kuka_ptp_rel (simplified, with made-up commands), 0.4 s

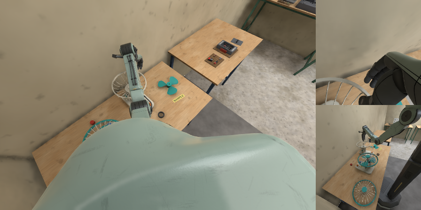R joints 10 37 76 -11 -85 23, 768 -136 229, -8 9 -99, 83 -55 -12, 32, tips 19 30 149, 27 82 150, 6 81 150, -16 82 146. Torso joints 694. Base. Camera 88 -26 915, 42 -19 -89, -40 -92 0

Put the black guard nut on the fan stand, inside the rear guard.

PTP_REL {A1 0.00, A2 0.33, A3 0.72, A4 0.01, A5 -1.02, A6 -0.20}
GRIP(37.8)
SET_thumb({thumb_x 0.0, thumb_y -4.0, thumb_z 1.0})
SET_index({index_x 0.7, index_y 6.1, index_z 2.0})
SET_middle({middle_x -0.1, middle_y 3.8, middle_z 1.2})
SET_ring({ring_x 0.1, ring_y -0.6, ring_z -1.0})
